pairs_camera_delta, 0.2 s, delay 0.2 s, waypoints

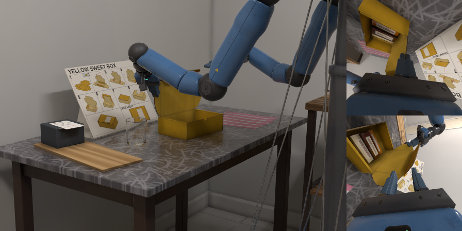R 154 -189 2243, -79 43 -44, -22 -87 -45, 40. L -68 -90 2063, 25 61 75, -93 -6 36, 2. Base. Camera 1271, 1 -98 -21

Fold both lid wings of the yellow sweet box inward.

R: position x=+4 y=+2 z=+24 rotation rx=+30.2 ry=-17.6 rz=+2.0 | L: position x=+0 y=+0 z=+1 rotation rx=+0.2 ry=-0.3 rz=-0.3 grip=-2 | base forward=+0 left=+0 turn_left=+0.0
